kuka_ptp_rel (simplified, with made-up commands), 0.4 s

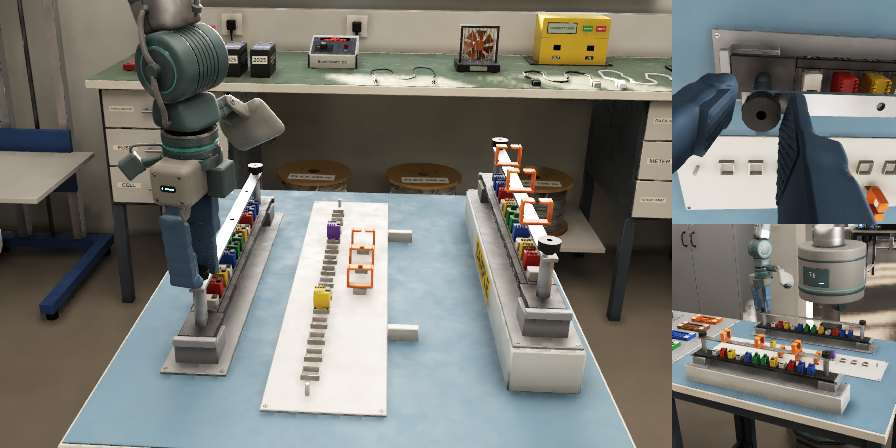R joints 5 50 113 13 18 -13, 520 -23 109, 0 7 -100, 6 100 7, 33. Torso joints 411. Base. Camera 875 -800 504, -22 90 -38, 97 24 1

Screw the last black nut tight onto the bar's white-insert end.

PTP_REL {A1 0.03, A2 0.32, A3 -0.99, A4 -5.65, A5 4.01, A6 -45.54}
